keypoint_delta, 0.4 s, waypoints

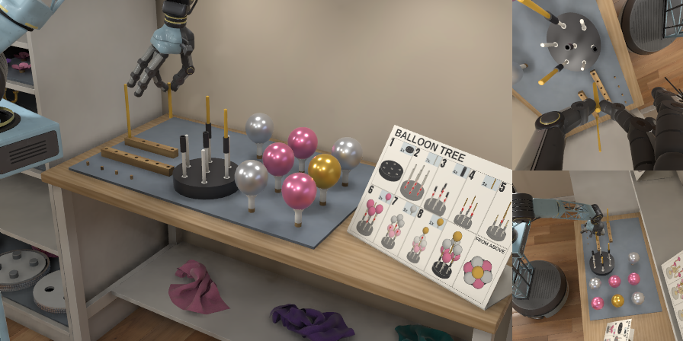R -243 608 1846, -15 98 9, -88 -9 -47, 3, tips 0 -15 175, 30 100 175, 0 12 177, -30 100 175. Camera 910, 0 43 90, 100 0 0

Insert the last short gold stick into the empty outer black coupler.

R541471427496500497504500501t500520491i500500500m500469484r500500500
